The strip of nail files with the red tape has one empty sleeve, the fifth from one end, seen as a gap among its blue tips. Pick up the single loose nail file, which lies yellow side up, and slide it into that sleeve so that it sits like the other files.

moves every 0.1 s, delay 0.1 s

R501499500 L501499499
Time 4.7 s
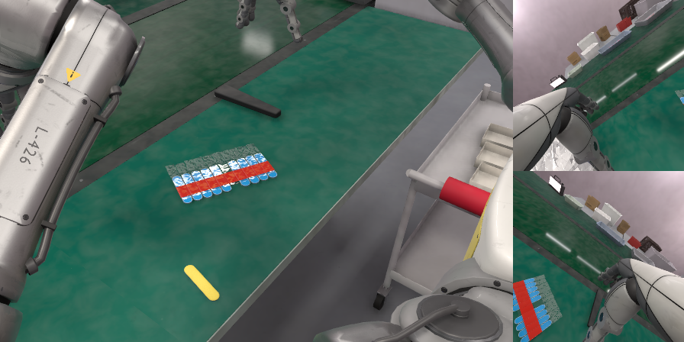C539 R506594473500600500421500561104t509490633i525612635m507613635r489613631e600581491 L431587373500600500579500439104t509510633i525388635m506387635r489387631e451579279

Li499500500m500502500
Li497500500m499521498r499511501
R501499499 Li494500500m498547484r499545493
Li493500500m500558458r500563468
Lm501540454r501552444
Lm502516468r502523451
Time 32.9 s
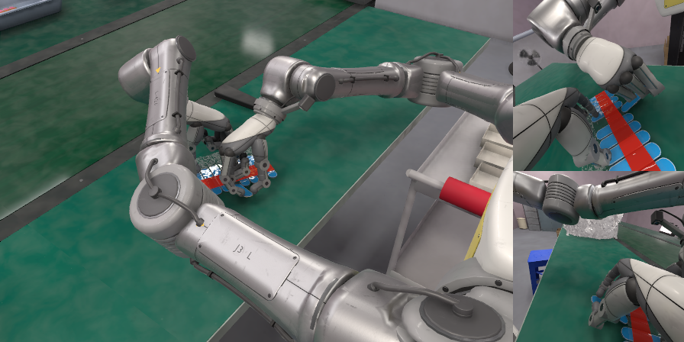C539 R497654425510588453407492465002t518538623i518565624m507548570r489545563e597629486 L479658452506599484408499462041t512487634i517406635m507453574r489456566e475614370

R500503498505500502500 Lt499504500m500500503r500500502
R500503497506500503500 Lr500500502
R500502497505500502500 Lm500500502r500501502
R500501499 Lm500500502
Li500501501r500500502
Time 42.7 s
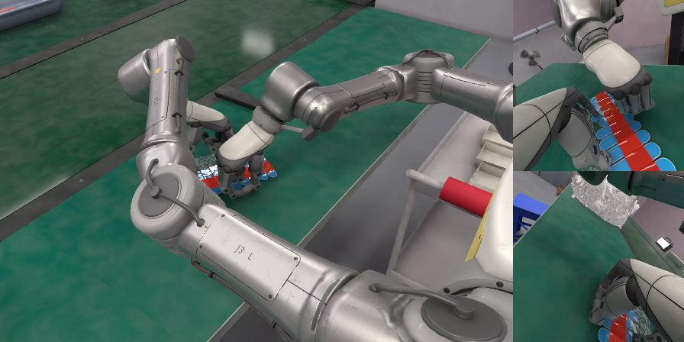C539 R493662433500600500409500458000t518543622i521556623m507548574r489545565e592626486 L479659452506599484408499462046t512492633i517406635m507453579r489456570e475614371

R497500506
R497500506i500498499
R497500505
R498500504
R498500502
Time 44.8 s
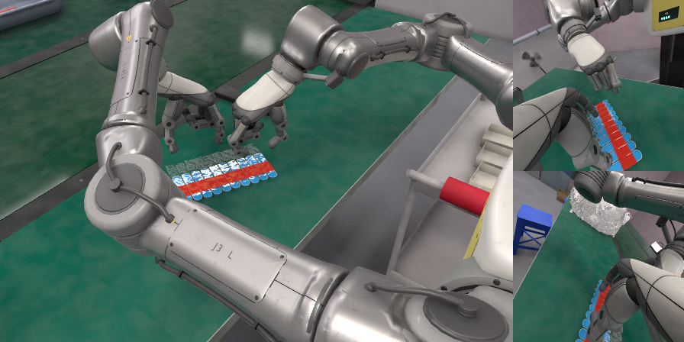C539 R502638436500600500409500458024t515522622i517579624m506547580r489543571e598609491 L471637441505599484408498462047t512493634i516405635m507453580r489457571e465602361

hold
hold
hold
hold
hold
hold
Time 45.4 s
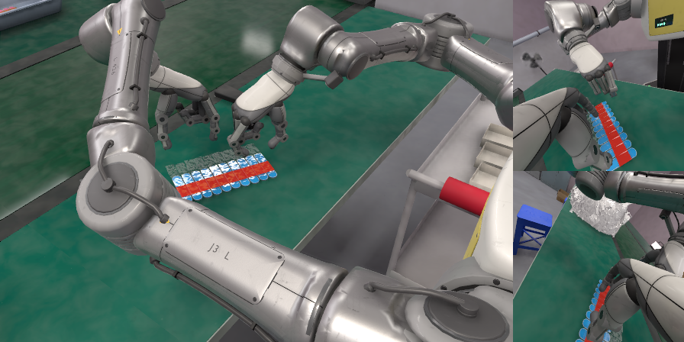C539 R502638436500600500409500458024t515522622i517579624m506547580r489543571e598609491 L470634440505598483408498462047t512493634i516405635m507453580r489457571e464600359

R501499498
hold
hold
R500499498
hold
hold
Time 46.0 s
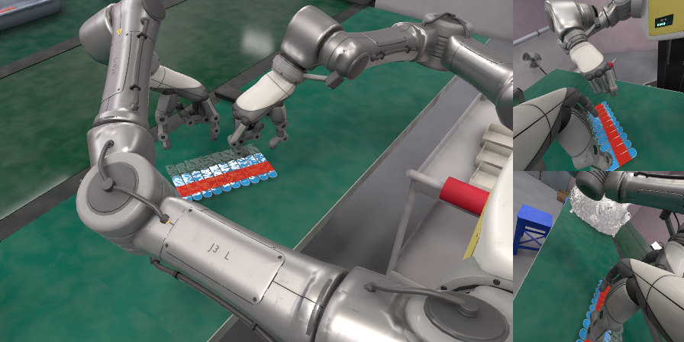C539 R502638436500600500409500458024t515522622i517579624m506547580r489543571e598609491 L470634440505598483408498462047t512493634i516405635m507453580r489457571e464600359

hold
hold
hold
L500499498
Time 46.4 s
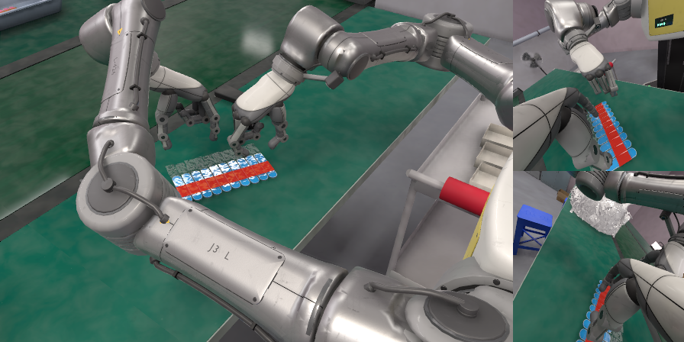C539 R502638436500600500409500458024t515522622i517579624m506547580r489543571e597609491 L470634440505598483408498462047t512493634i516405635m507453580r489457571e464600359

done
